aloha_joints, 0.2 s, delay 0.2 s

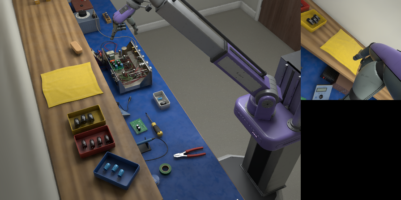R joints 31 131 329 18 -98 -23, 683 -297 1535, 0 0 -100, 100 0 0, 65, tips 15 -10 122, 16 103 119, 6 37 89, -9 33 84, -19 34 77. Torso joints 700. Camera 1031 899 2378, -25 -65 -71, -92 38 -2
[0.539, 2.294, 0.329, 0.317, -1.713, -0.399, 0.70, 0.015, -0.010, 0.122, 0.016, 0.103, 0.119, 0.006, 0.037, 0.089, -0.009, 0.033, 0.084, -0.019, 0.034, 0.077, 0.700]

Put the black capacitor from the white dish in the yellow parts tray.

[0.551, 2.283, 0.310, 0.337, -1.686, -0.449, 0.60, 0.015, -0.002, 0.122, 0.015, 0.097, 0.121, 0.006, 0.037, 0.088, -0.009, 0.031, 0.078, -0.018, 0.033, 0.071, 0.700]
